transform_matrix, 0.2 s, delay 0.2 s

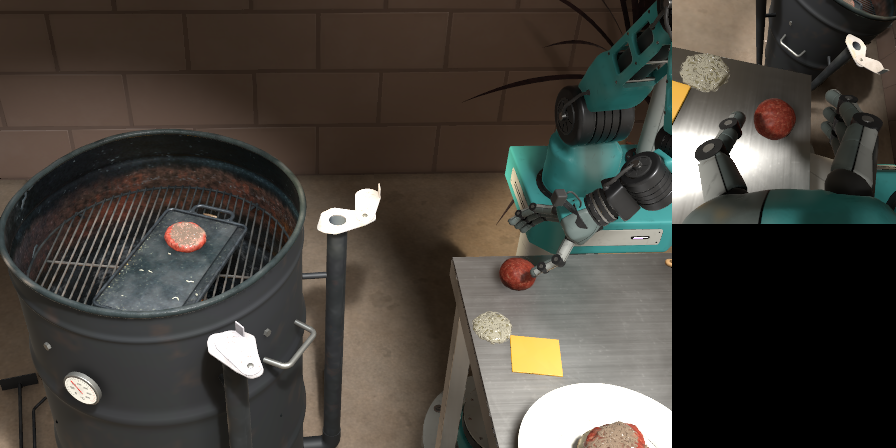R 301 -175 982, -11 -73 -67, -95 -11 27, 83, tips 0 -50 122, 19 48 123, 0 48 123, -19 48 123. Camera 1424 -590 1939, -78 6 -62, 5 100 2
matrix: 0.277 -0.955 -0.107 0.301 -0.673 -0.114 -0.731 -0.175 0.686 0.275 -0.674 0.982; gripper: 0.083; thumb: 0.000 -0.050 0.122; index: 0.019 0.048 0.123; middle: 0.000 0.048 0.123; ring: -0.019 0.048 0.123

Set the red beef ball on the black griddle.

matrix: 0.278 -0.954 -0.108 0.301 -0.673 -0.114 -0.731 -0.183 0.685 0.276 -0.674 0.943
